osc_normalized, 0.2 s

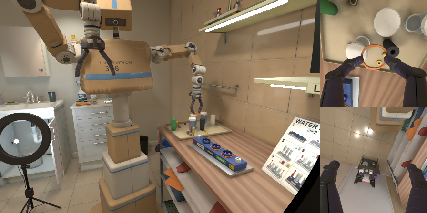R 293 -187 1272, 0 0 -100, 0 100 0, 126, tips 0 -74 146, 0 74 147. L 134 540 959, -1 0 -100, -1 100 0, 38, tips 0 28 146, 0 -27 146. Base. Camera 1074 -341 1286, -84 50 -22, 52 86 -2

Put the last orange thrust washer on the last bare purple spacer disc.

[-0.002, -0.001, 0.000, 0.000, 0.000, 0.000, -1.00, 0.000, 0.000, 0.000, 0.000, 0.000, 0.000, 0.256, -0.154, -0.031, 0.000, 0.000, 0.000, 0.63, 0.000, 0.000, 0.000, 0.000, 0.000, 0.000, 0.000, 0.000, 0.000]
